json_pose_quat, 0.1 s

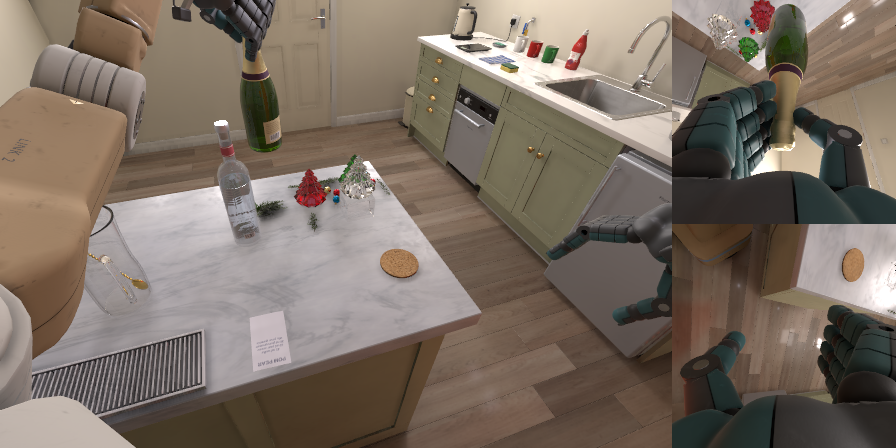R 673 -196 178, -1 43 -90, 52 77 36, 117, tips 0 -73 181, 43 70 184, 14 70 184, -14 70 184, -43 70 184. L 712 576 497, 58 6 -81, -9 100 1, 21, tips 0 26 180, 43 -21 184, 14 -21 184, -14 -21 184, -43 -21 184. Camera 102 45 655, 66 35 -66, 47 -89 0
{"right": {"position": [0.673, -0.196, 0.178], "rotation": [0.066, -0.262, -0.939, -0.212], "gripper": 0.117, "thumb": [0.000, -0.073, 0.181], "index": [0.043, 0.070, 0.184], "middle": [0.014, 0.070, 0.184], "ring": [-0.014, 0.070, 0.184], "little": [-0.043, 0.070, 0.184]}, "left": {"position": [0.712, 0.576, 0.497], "rotation": [0.308, -0.042, 0.950, 0.018], "gripper": 0.021, "thumb": [0.000, 0.026, 0.180], "index": [0.043, -0.021, 0.184], "middle": [0.014, -0.021, 0.184], "ring": [-0.014, -0.021, 0.184], "little": [-0.043, -0.021, 0.184]}}

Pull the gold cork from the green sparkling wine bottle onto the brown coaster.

{"right": {"position": [0.675, -0.187, 0.178], "rotation": [0.082, -0.307, -0.915, -0.248], "gripper": 0.118, "index": [0.043, 0.070, 0.183], "middle": [0.014, 0.070, 0.183], "ring": [-0.014, 0.070, 0.183], "little": [-0.043, 0.070, 0.183]}, "left": {"position": [0.709, 0.523, 0.511], "rotation": [0.309, 0.023, 0.951, -0.002], "gripper": 0.006, "thumb": [0.000, 0.000, 0.169], "index": [0.043, -0.008, 0.180], "middle": [0.014, -0.009, 0.179], "ring": [-0.014, -0.009, 0.180], "little": [-0.043, -0.009, 0.179]}}
